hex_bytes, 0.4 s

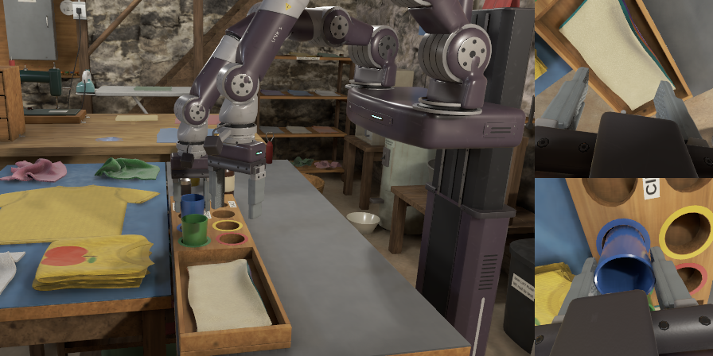R -163 391 1095, 0 100 0, 98 0 21, 57. L -48 306 860, 0 100 0, 83 0 -55, 75. Base. Camera 486, 1 28 96, 100 -3 0

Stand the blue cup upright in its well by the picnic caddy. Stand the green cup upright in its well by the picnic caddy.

7FD7FF8B58008008006BB800800800800800800339800800800
